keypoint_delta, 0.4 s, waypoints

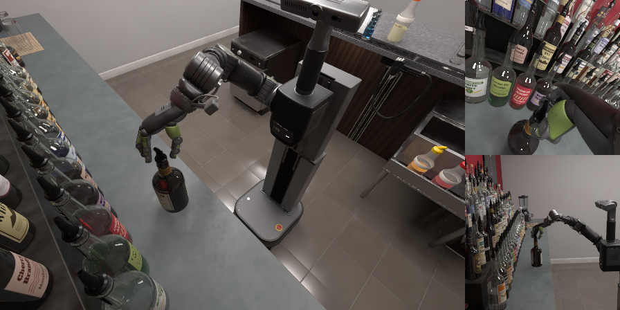R -158 420 341, -3 95 -31, -96 -11 -25, 40, tips 16 22 113, 25 78 114, 7 78 114, -11 79 111, -28 79 98. Camera 650, 3 77 63, 100 -3 0

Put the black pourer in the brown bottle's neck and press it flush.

R499500500489499497513502503t500505500i500494500m500495500r500493500l500493501
